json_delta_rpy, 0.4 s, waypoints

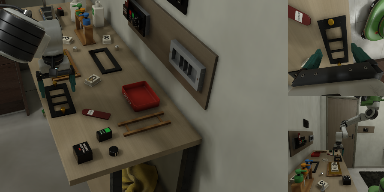R 666 141 865, 1 0 -100, -96 -28 -1, 94. Base. Camera 835 -818 1590, 11 78 -62, 99 -10 5

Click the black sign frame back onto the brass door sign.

{"arm": {"position": {"x": -0.2, "y": 0.6, "z": -32.1}, "rotation": {"roll": -0.2, "pitch": 0.5, "yaw": -1.3}}, "base": {"forward": 0.1, "left": 0.2, "turn_left": 0.0}}
